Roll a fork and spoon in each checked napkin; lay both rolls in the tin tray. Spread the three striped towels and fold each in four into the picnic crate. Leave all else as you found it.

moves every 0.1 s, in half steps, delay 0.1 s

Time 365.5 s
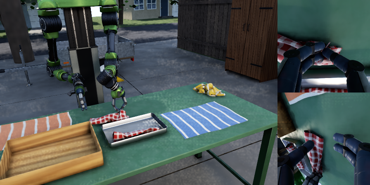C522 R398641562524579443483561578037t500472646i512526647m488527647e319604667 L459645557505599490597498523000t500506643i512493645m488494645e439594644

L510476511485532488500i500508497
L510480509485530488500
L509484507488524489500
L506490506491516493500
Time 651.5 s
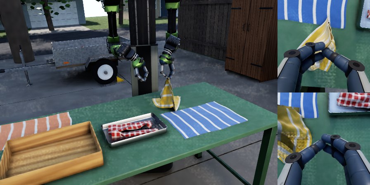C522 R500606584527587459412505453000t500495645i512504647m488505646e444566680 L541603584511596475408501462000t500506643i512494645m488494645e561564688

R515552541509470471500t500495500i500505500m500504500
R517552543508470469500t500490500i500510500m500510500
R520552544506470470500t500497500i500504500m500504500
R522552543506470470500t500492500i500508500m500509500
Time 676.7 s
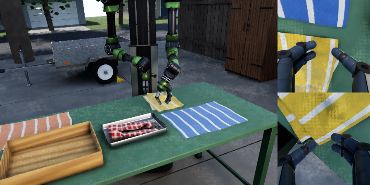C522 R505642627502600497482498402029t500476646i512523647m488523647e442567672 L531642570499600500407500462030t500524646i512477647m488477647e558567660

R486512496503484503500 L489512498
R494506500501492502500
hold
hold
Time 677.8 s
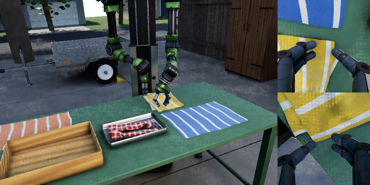C522 R502645626500600500495500400029t500476646i512523647m488523647e444567670 L528645569500600500407500462030t500524646i512477647m488477647e557567658

R501510504500498500500 L503508503500512500500
R501522504500496500500 L506520504500522500500
R503530503500494500500 L508530506500530500500
R503532503500494500500 L508532504500530500500
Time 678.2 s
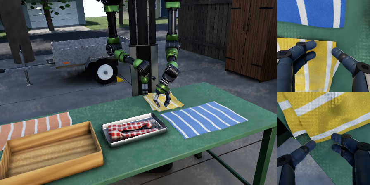C522 R502647626500600500496500400029t500476646i512523647m488523647e445567669 L529647569500600500405500469030t500524646i512477647m488477647e557567657

R503530503 L506530504500522500500
R501526502 L503526503499514498500
R499522503 L501522504
R499518503497500499500 L499518503501504496500
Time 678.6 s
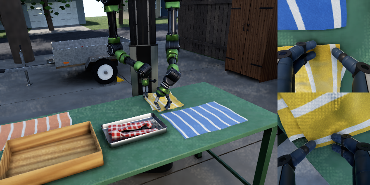C522 R503652626500600500499500400029t500476646i512523647m488523647e446567667 L530652569500600500402500481030t500524646i512477647m488477647e557566654

R499514503 L499514503501502496500
R501510502 L498510501502502493500
R499510503498500501500 L501508502
Ri500501500m500501500
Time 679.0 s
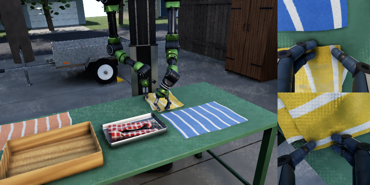C522 R503653627501600499499499400029t500476645i512523646m488523647e447567667 L530653569503600500402503482029t500523645i512477647m488477647e557566652

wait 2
Lt500502501
Rt500499501i500500501 Lm500499500
Rt500501500m500499500 Lt500499500i500503499m500502500
Rt500507498i500495499m500494498 Lt500493498i500507498m500506498
Rt500512496i500491498m500490497 Lt500488496i500511497m500510497
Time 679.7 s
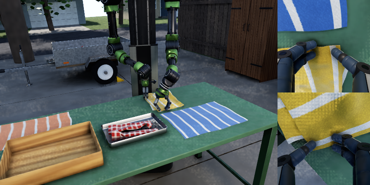C522 R503653627500600499499499400029t500477645i512523646m488523646e447567667 L530653569503600500402503483028t500523645i512478647m488477647e557566652

Rt500512496i500490497m500490497 Lt500488496i500510497m500510497
R498506501t500509497m500493498 Lt500491498i500507498m500508498
R498504501t500506499i500494500m500494500 L503502503i500505499
R498502501m500496500 L503500503t500496500i500504500m500504500
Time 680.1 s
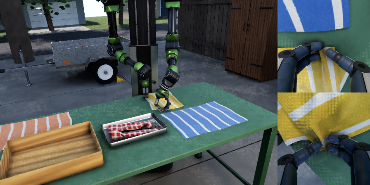C522 R503654626500600499499499400008t500489641i512514643m488513643e447567667 L530654569504600501402504482006t500511641i512489644m488488643e557566652

R497502499t500503500i500496500m500496500 L506500504t500498500
Rt500503500i500495500m500495499 Lt500496499i500503499m500504500
R497502499t500503500 L505500502t500497500i500502500m500503500
R499502498498500501500t500503499m500496499 L507500502499500498500t500495499i500503500m500504500
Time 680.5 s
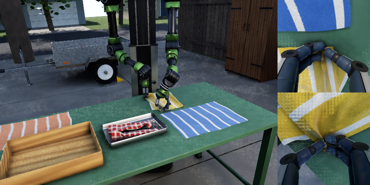C522 R503654625500600498499498400000t500493641i512510643m488509643e447567667 L531654570504600501402504482000t500509641i512493643m488491643e557566652

R499502496t500504499i500496500m500496500 L507500502i500503500m500504500
Ri500496499m500496499 L507500502t500494498i500504499m500505499
R497502497t500505498m500496499 L507502502t500494498m500505499
R499502496i500496499m500496499 L507502502501500497500m500505499
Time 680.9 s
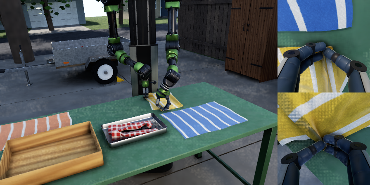C522 R503654625500600498499498400000t500493642i512508643m488507644e447567667 L532654570504600501402504483000t500508642i512496643m488492644e557566652

R499502496498500501500 L507502502t500493498i500502500
R499502496t500505498 L508500504m500505499
R499502496 L508502504499500498500t500493497i500503499
R499502496498500501500t500506498 L506502504499498496500t500493497m500506498
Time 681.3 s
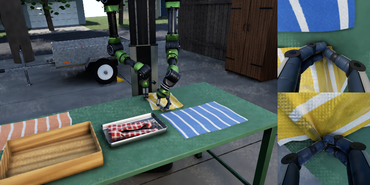C522 R503654624500600497499497400000t500493642i512507643m488507644e447567667 L532654570505600501402505483000t500507642i512497643m488493644e557566652

R499502496m500496499 L506502504
R499502496i500496499 L505502502i500503499
L505502502500500500500
Ri500495499m500495498
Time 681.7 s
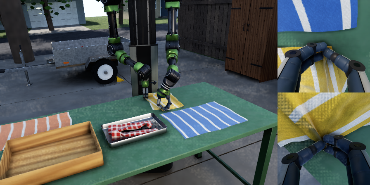C522 R503654623500600496499496400000t500494642i512507644m488507644e447567666 L533654570507600501402507482000t500506642i512497643m488493644e557566653

hold
Rt500507498
hold
Rt500507497
Rt500507497i500495498m500494498
hold
R500500500 L501498504501500502500
R500496500 L501494504499500504500
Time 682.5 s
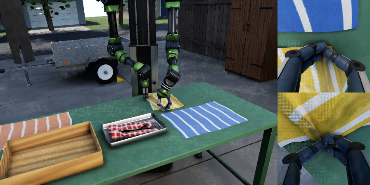C522 R503654623500600496499496400000t500494643i512507644m488506644e448567666 L534654570506600501402506482000t500506642i512497643m488493644e557566653

R503490501501502497500 L501488504498500507500
R505482502i500494498 L502480506497500510500
R506474504501504497500t500507497 L505474507499500509500t500493497i500503499
R508468506500504500500 L506468511
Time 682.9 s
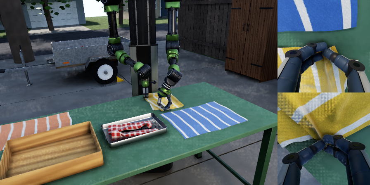C522 R503653623501600497498497400000t500494643i512507644m488506645e447567667 L534653570503600500402503482000t500506642i512497643m488493644e558566654

R512460511496506501500 L511460513499502504500m500507498
R520452514492508501500 L514454516501506502500
R524448521488508502500 L520450521500510500500i500504499
R528446524486510503500 L521448522500512500500t500493497
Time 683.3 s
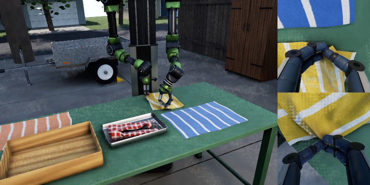C522 R505647624501600495495495400000t500494643i512507644m488506645e446567668 L535647572500600500401500484000t500506642i512497644m488494645e558567658

R529450528488510502500t500508497 L519454525500512500500
R530454530488512502500 L517458524500512500500i500504498m500507497
R532460531489512500500m500493498 L514462523500512500500t500492497
R532464536491512499500 L512466523500512500500
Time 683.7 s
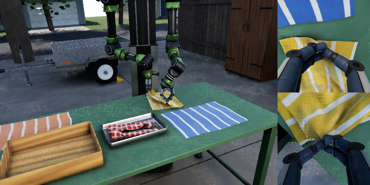C522 R510638627499599488489488401000t500494643i512507645m488507645e442567670 L539639576499600500400499490000t500505643i512497644m488494645e559567662

R528472532493510498500t500508496i500493498 L509474520500512500500i500504498
R523478528496508499500 L506480517i500505498m500508497
R515486518m500492497 L502490512501506497500t500492496
Rt500509496i500493497 L500494506
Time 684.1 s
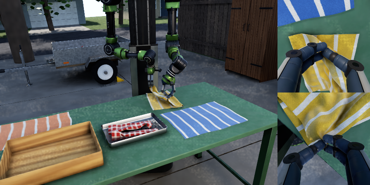C522 R515633632498598483483483403000t500494643i512507645m488506645e440567670 L540634579499600499400499497000t500505643i512498644m488493645e559567665

R502498506499502498500
hold
R499500503
hold
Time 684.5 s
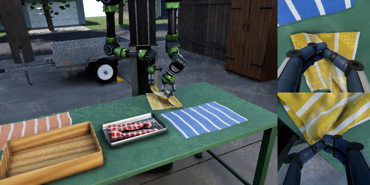C522 R516632633498598482482482403000t500494643i512507645m488506645e440567670 L541634579500600500400500498000t500505643i512498644m488494645e559567666

hold
hold
hold
hold
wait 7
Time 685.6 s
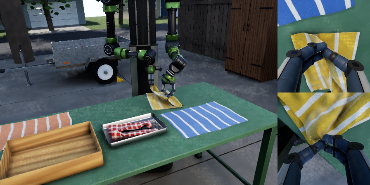C522 R516632633498598482482482403000t500494643i512507645m488506645e440567670 L541634579500600500400500498000t500505643i512498644m488493645e559567665

hold
hold
hold
hold
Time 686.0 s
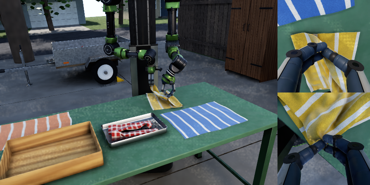C522 R516632633498598482482482403000t500494643i512507645m488506645e440567670 L541634579500600500400500498000t500505643i512498644m488493645e559567665

hold
hold
hold
hold
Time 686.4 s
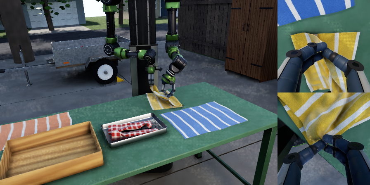C522 R516632633498598482482482403000t500494643i512507645m488506645e440567670 L541634579500600500400500498000t500505643i512498644m488493645e559567665

hold
hold
hold
hold
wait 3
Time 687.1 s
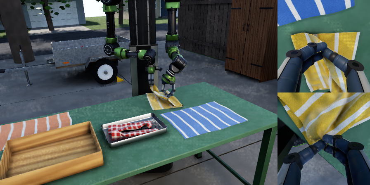C522 R516632633498598482482482403000t500494643i512507645m488506645e440567670 L541634579500600500400500498000t500505643i512498644m488493645e559567665

hold
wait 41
R508492504501502497500 L503494503499498503500
R517484505502504493500 L508490506499496503500
R531472510505508483500 L517482507498494505500
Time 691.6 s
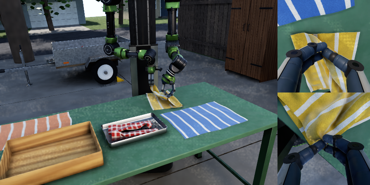C522 R516632633498598483482483403000t500494643i512507645m488506645e440567670 L541634579500600500400500498000t500504643i512498644m488493645e559567666

R543464513507512476500 L524478508498492507500
R550458516509516471500 L529472509496490508500
R554456515511518471500 L531472510496490508500
R557458516513518470500 L531472510496490508500
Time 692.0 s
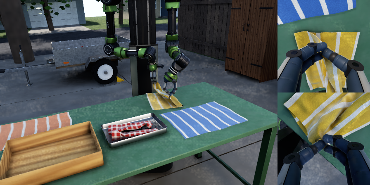C522 R522627635508599486474488404000t500494643i512507645m488506645e440567671 L544630580496600499400496494000t500504643i512498644m488493645e559567668

R557462516513518470500 L533474510497490510500
R557468516513518472500 L533474510497488510500
R554472515515518471500 L535474509497488510500
R556474514515518471500 L536474511499488509500
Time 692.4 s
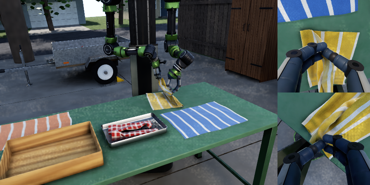C522 R532621637523597491463500407000t500494643i512507645m488506645e439566671 L549626582491600496401491488000t500504643i512498644m488493645e558567671

R556476514516518473500 L536474511499490509500
R556480514516518473500 L536474511497490510500
R556482514518516472500 L536476511497490510500
R554484515519516474500 L537476510497488510500
